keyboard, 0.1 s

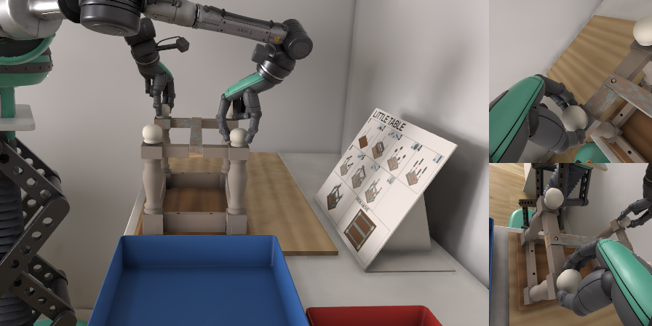R -3 212 949, 0 100 -1, -86 1 50, 32, tips 15 24 124, 24 69 125, 6 73 125, -10 40 64, -21 39 58. L -205 213 1227, 0 100 -1, -23 -1 -97, 33, tips 16 -22 125, 24 -70 126, 6 -70 125, -9 -41 64, -21 -40 58. Base. Camera 459, 1 27 96, 100 -4 0

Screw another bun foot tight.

R> a1 w1 e10 x15 thumb 0 1 0 index 0 -1 0 middle 0 -2 -1 ring 0 0 -1 L> e10 x15 middle 0 1 0 ring 0 0 -2
